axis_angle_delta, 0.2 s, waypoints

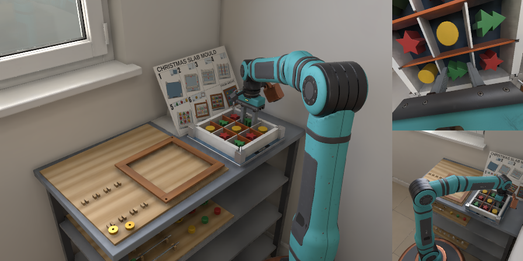R 384 -503 54, 0 0 -100, 91 -42 0, 44. Camera 114 743 753, 32 -80 -51, -93 -38 1

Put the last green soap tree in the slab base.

position: 0.0 0.0 -0.9; gripper: 5.9
